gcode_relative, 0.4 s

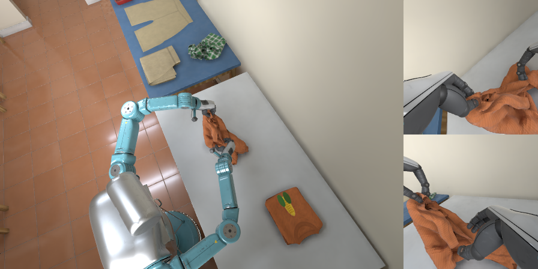R 603 204 918, -14 76 -64, 99 11 -9, 43, tips 15 18 125, 21 76 125, 4 76 125. L 620 350 1003, 0 0 -100, -100 0 0, 0, tips 18 -44 122, 20 -58 126, 4 -53 124. Base. Camera 374 -310 2118, 12 46 -88, 87 -47 -12

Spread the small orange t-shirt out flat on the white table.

T1 G91 G1 X-1.0 Y5.2 Z-3.7 A0.0 B0.0 C0.0 S43.6
T2 G91 G1 X0.0 Y0.0 Z0.0 A0.0 B0.0 C0.0 S0.2
